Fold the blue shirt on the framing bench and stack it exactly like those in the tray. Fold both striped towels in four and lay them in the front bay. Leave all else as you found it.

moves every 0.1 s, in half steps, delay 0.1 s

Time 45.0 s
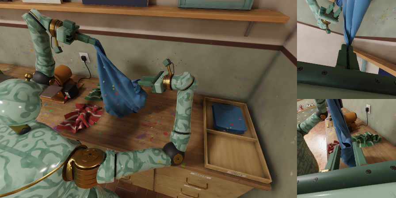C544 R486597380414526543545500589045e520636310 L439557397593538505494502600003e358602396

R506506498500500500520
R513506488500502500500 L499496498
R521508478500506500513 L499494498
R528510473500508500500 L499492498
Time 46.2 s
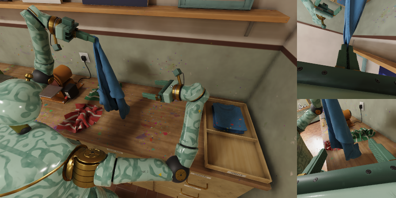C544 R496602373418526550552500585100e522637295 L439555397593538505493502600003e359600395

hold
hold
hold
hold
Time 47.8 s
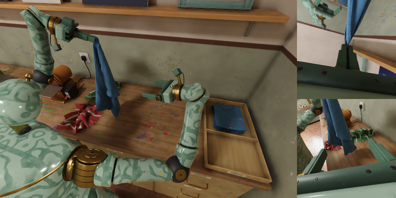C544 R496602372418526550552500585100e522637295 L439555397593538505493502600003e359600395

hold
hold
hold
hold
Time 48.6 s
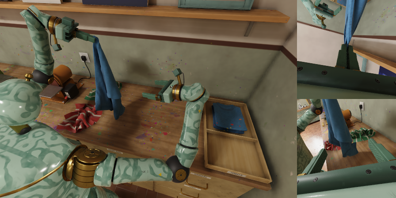C544 R496602372418526550552500585100e522637295 L439555397593538505493502600003e359600395

hold
hold
hold
hold
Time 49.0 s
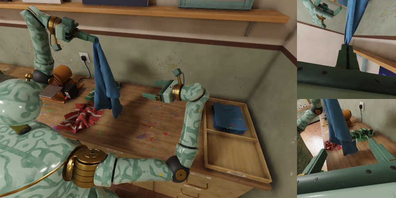C544 R496602372418526550552500585100e522637295 L439555397593538505493502600003e359600395

hold
hold
hold
hold
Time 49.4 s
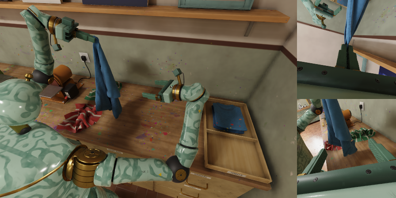C544 R496602372418526550552500585100e522637295 L439555397593538505493502600003e359600395

hold
hold
R497500499 L498498501500498500500
R490504502501502502500 L498498505500488500500
R481508506501506502496 L496498512502476499500
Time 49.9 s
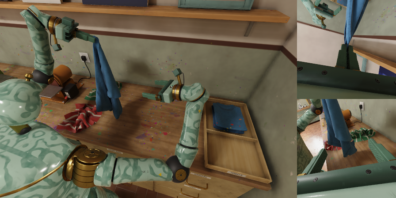C544 R496602372418526550552500585100e522637295 L439555397593538505493502600003e358600395

R474510506501506502500 L495496515502470499500
R474510506502506499496 L493496516502470499500
R475510508502506499500 L494498518500470500500
R475512508501506502500 L494498518500468500500e498490496
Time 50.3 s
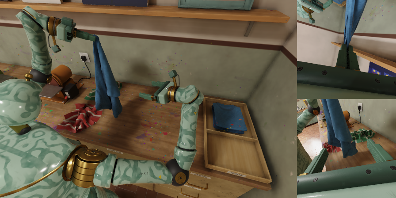C544 R492604374419525554555500583094e522639293 L438554401590537523475501597003e357598395

R475512508501506502500 L493496516500468500500
R476510505501506502495 L493498514502470499500
R474510506500506500500 L492498516502470499500
R475510508500506500500 L492498516500470500500
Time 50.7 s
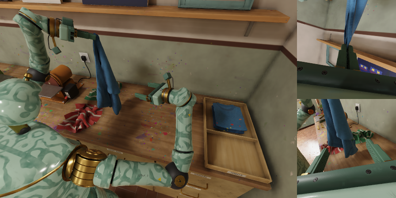C544 R487607376422524557559500581089e521642291 L437554404583537543454501589003e356595394

R475510508501506502500 L493496516500470500500
R475510508501506502496 L491496515502468499500
R475510508 L491498515502468499500
R475510508503504501500 L491498515500470500500
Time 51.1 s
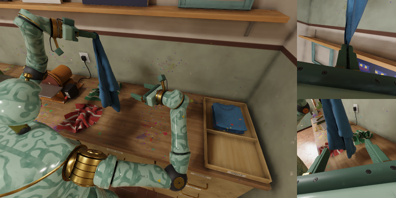C544 R482609378424524560562500578085e520645291 L436554407573536558438501578003e356591392

R474512506503506501500 L491498515500470500500
R476512505501506502496 L490496513500470500500
R474510506500506500500 L490496513502470499500
R475510508500506500500 L490498513502470499500
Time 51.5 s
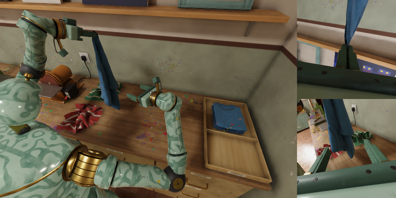C544 R477612380426523564565500576081e520648291 L433553411557536574421501561003e356586389

R475510508500506500500 L490498513502468499500
R475510508501506502496 L490498513500468500500
R475510508501506502500 L490496513500470500500
R475510508501506502497 L489496511500470500500
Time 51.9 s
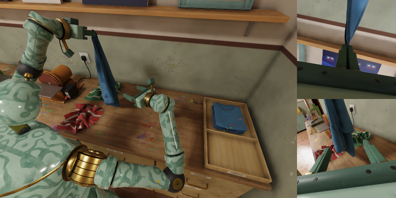C544 R472614382429523567569500573077e519649291 L431553414539535585409501542003e359582384

R475510508500506500500 L487496512502470499500
R476512505502506499500 L489498511502470499500
R476510505503506501500 L487498512500470500500
R475512508501506502496 L489498509500468500500e519480462
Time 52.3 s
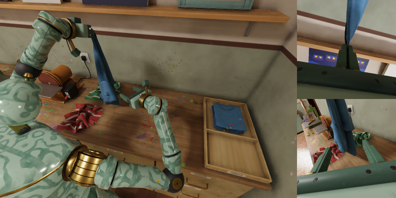C544 R467617383432522570572500569074e519651291 L429553417521535592402501521003e363578379

R475510508 L489496509502468499500
R476508505500504500500 L489496509502472499500
R484504502 L493498505500482500500
R494502500
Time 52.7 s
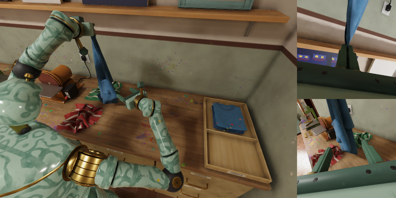C544 R462619385435521573574500567070e519652292 L427552419500534594400502500003e369575372

hold
hold
hold
hold
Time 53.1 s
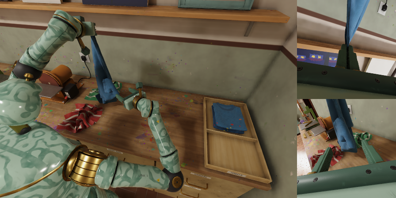C544 R461620386435521573575500566070e518652292 L427552419497534594400502496003e370575370

hold
hold
hold
hold
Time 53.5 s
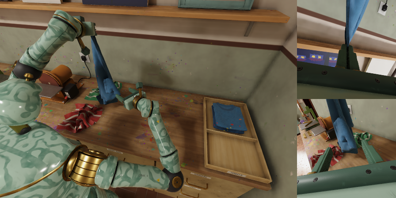C544 R461620386435521573575500566070e518652292 L427552419497534594400501497003e370575370

hold
hold
hold
hold
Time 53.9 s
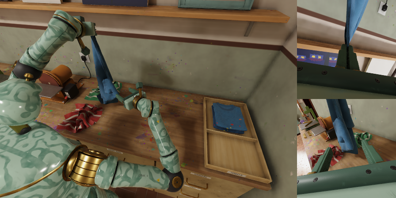C544 R461620386435521573575500566070e518652292 L427552419497534594400501497003e370575370

hold
hold
hold
hold
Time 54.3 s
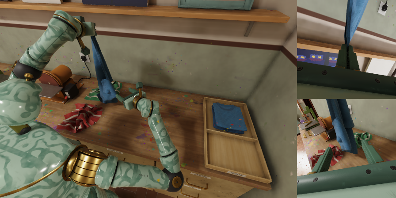C544 R461620386435521573575500566070e518652292 L427552419497534594400501497003e370575370

R489520511500492500495
R479542524500484500491
R474552530500478500500
R475552530500478500495
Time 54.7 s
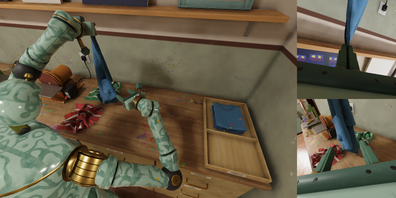C544 R459624388431521569571500571061e517654294 L427552419497534594400502497003e370575370

R475552528502478499500
R476548527502480499500
R485530517500486500500
hold
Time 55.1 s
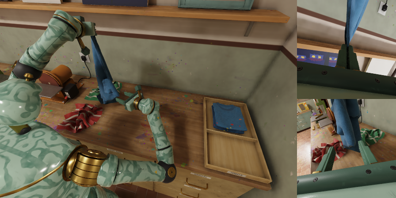C544 R454634394421521558559500581056e514661303 L427552419497534594400501497003e370575370

R499500498
hold
hold
hold
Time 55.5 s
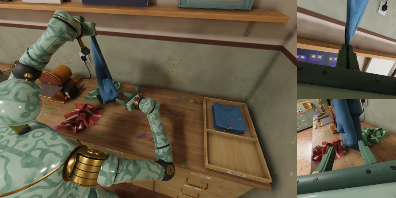C544 R454636395419521555557500582056e513662304 L427552419497534594400501497003e370575370

hold
hold
hold
hold
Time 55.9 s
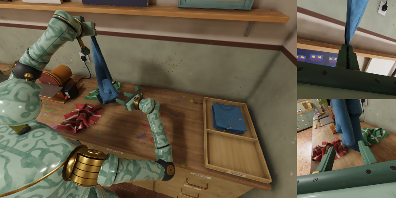C544 R454636395419521556557500582056e513662304 L427552419497534594400501497003e370575370

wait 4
R494500502500500500497
R472506522500500500497
R450512542
R451510539
R468506522500500500497
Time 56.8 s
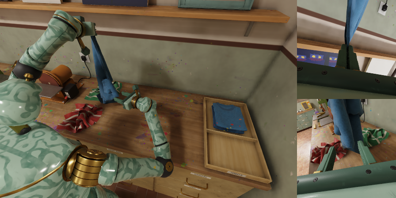C544 R449637399419521555557500582053e511664310 L427552419497534594400501497003e370575370

R479504511
R482504509
R488502507
hold
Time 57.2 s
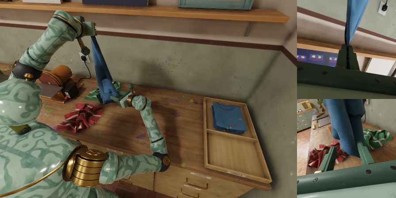C544 R443639403419521555557500582050e509665314 L427552419497534594400501497003e370575370

hold
R499498498500500500483
hold
R498500501
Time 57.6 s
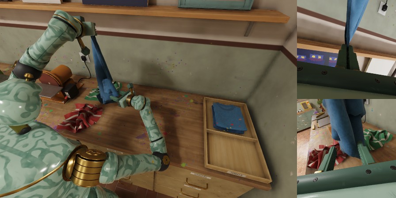C544 R443639404419521555557500582048e509665315 L427552419497534594400501497003e370575370

hold
hold
R499498498500500500484
R497498499
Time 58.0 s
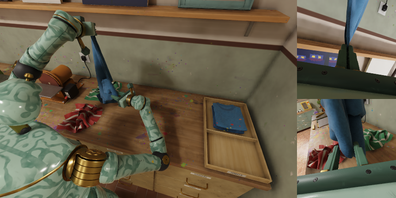C544 R443639404419521555557500582033e509665315 L427552419497534594400501497003e370575370

hold
hold
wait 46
R500500500502500499492
R500500500502500499492
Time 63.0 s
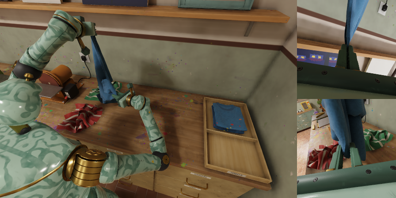C544 R443639404419521555557500582017e509665315 L427552419497534594400501497003e370575370

R498498501500500500495
R497498499
hold
hold
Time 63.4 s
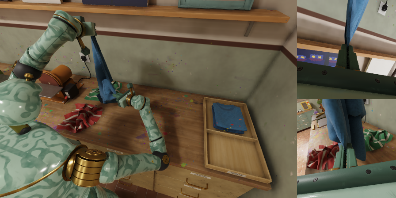C544 R442639404419521555557500582004e509665315 L427552419497534594400501497003e370575370

hold
R500498500500500500490
hold
hold
R499500498
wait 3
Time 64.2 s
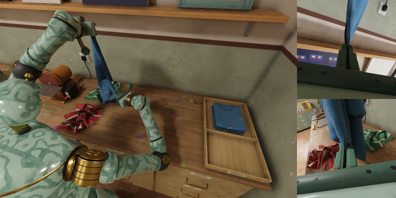C544 R443639404419521555557500582004e509665315 L427552419497534594400501497003e370575370

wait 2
R509484501507506491500 L484498502500500489500e474494515
R520470502515510483500 L467500509498500479500e449488529
R523466503518512480500 L456498514496498476500e444488532
R525470503518512480500 L459498515496498476500
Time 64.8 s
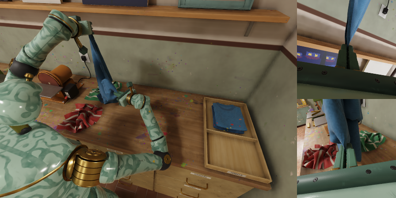C544 R445635404424523560560490580004e510663315 L423552421501535594401511497003e365574373

R527472502517512478500 L462498513496498476500
R524470501517512478500 L463500515494498474500
R522470502514510477500 L461500516494496474500
R522468502514510477500 L460500514495496476500
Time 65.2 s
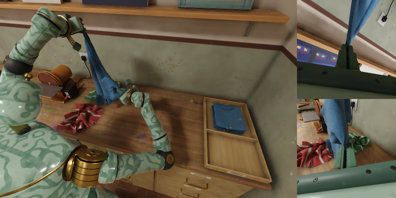C544 R450630405433526569563472572004e513657313 L415552424506537593404528495003e355574379

R523466503514510477500 L462502513495498476500
R521464504512510476500 L465504514495498476500
R521464504512510476500 L465506514495496476500
R520462502512510476500 L467506514493496477500
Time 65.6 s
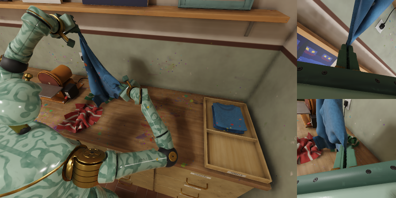C544 R455623406443531576562455564004e516650314 L407553427511539591411544492003e346575384

R519462503511510474500 L469508513492498475500
R517460504509510475500 L469510513492498475500
R518460506507510475500 L467510514493496477500
R518458506507510475500 L469510513493496477500
